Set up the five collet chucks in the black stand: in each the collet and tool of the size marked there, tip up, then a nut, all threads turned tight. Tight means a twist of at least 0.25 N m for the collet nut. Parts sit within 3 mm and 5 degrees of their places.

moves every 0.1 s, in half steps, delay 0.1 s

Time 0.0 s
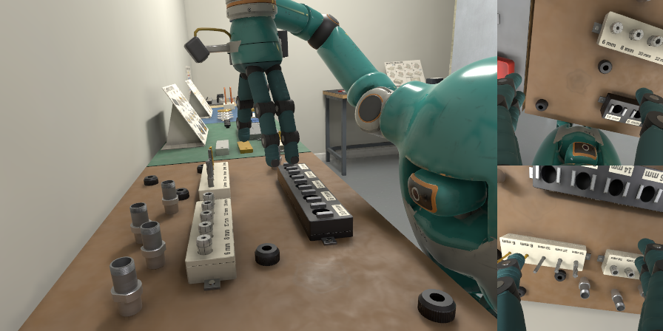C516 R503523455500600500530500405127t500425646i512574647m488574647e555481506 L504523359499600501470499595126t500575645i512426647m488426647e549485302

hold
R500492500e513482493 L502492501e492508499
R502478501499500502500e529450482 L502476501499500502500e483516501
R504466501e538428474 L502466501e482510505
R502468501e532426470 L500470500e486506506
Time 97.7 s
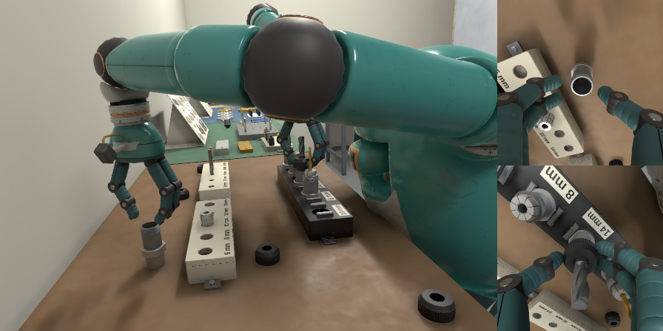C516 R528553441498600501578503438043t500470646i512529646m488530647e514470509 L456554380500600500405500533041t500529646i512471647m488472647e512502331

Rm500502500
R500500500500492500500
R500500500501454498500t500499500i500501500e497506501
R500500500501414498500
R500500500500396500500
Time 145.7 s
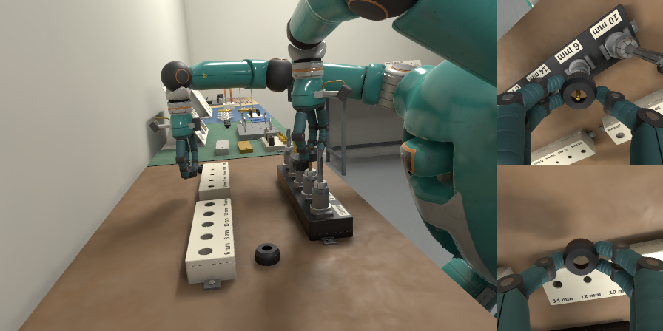C516 R463559464500600500492500600033t500474645i512524646m488525646e525506505 L530547421500600502445502416033t500525645i512475646m488476647e538481346

R588458522501414498500 L500534500
R588456520501414498500 L500524500
R588458520499414497500 L500516500
R588458522499414497500e548478555
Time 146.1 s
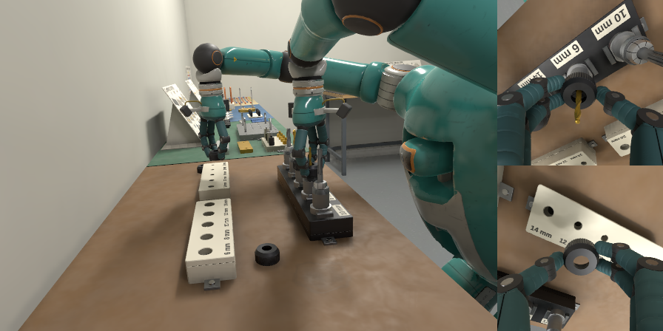C516 R482549469499600500433499574033t500474645i512524646m488525646e534501521 L530552421500600502445502416033t500525645i512475646m488476647e536483346

R588458522501414498500e548478549
R588456522501414498500e550482547
R586456521499416497500e549486543
R588458522499414496500e549486539
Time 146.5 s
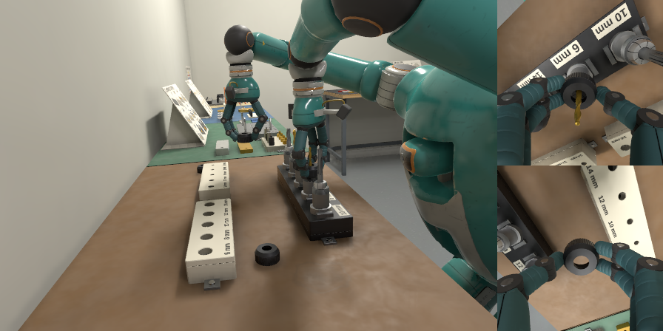C516 R501540474499600500402499518033t500474645i512524646m488525646e546497532 L530552421500600502445502416033t500525645i512475646m488476647e536483346

R588462520501414496500e549488537
R588468520501414498500e552492535
R582480520501418498500e552494533
R562494516501436498500
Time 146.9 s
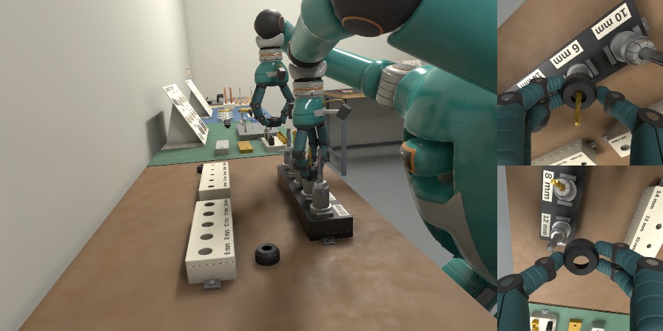C516 R520533478499600501410500455033t500474645i512524646m488525646e557495540 L530552421500600502446502416033t500525645i512475646m488476647e536484346

R541506509499458497500
R520510504499480497500
hold
hold
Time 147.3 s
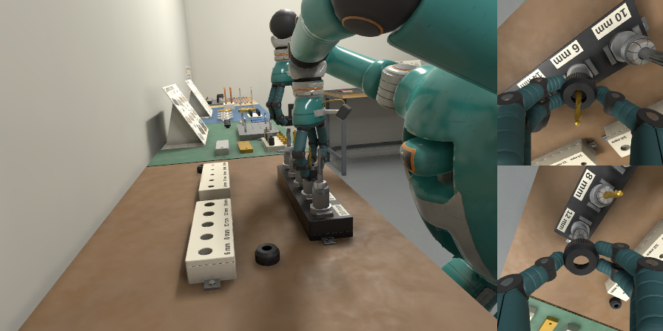C516 R526535480500600500421500439033t500474645i512524646m488525646e561495543 L530552421500600502446502416033t500525645i512475646m488476647e536483346

hold
R500502500
R498506499
R498510499
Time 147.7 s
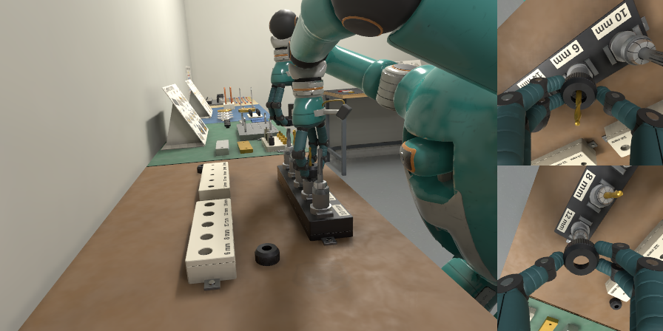C516 R526535480500600500421500439033t500474645i512524646m488525646e561495543 L530552421500600502446502416033t500525645i512475646m488476647e536483346

R500510500
R500508500
R500508500
R500510500
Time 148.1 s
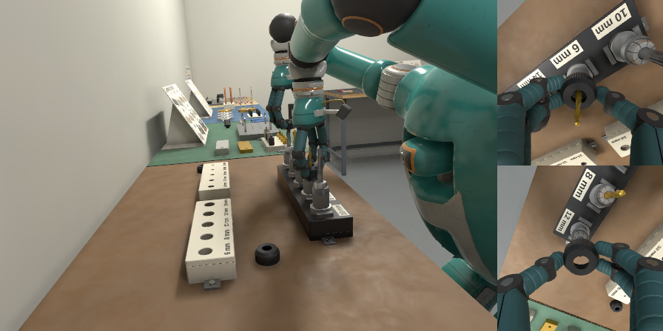C516 R526537480500600500421500439033t500474645i512524646m488525646e561496543 L530552421500600502446502416033t500525645i512475646m488476647e536483346

R500510500
R500510500 Lt500486496m500513496
R500508500
R500508500
